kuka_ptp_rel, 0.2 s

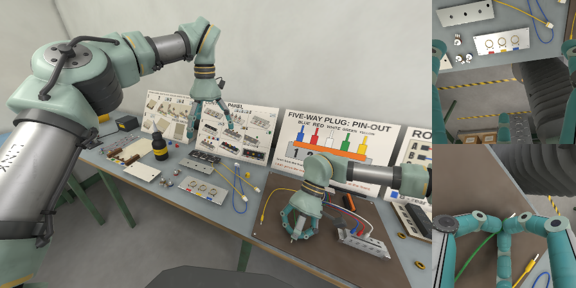R joints 96 48 -113 102 -85 92 108, 382 -215 11, -46 27 -85, 8 96 26, 5, tips 0 -12 133, 7 4 133, -10 6 133. L joints 122 9 -107 54 -101 124 -90, 577 81 295, 0 0 -100, 0 -100 0, 142, tips 0 82 147, 71 -41 147, -71 -41 147. Torso joints 268. Base. Camera 116 7 517, 84 8 -54, 9 -100 0

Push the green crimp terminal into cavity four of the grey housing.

R: PTP_REL {A1 1.21, A2 0.16, A3 0.20, A4 0.02, A5 0.31, A6 1.34, A7 -0.40}
R: GRIP(0.0)
R: SET_thumb({thumb_x 0.0, thumb_y 4.4, thumb_z -1.6})
R: SET_index({index_x -0.1, index_y 0.3, index_z -2.8})
R: SET_middle({middle_x 4.1, middle_y -2.6, middle_z -2.4})
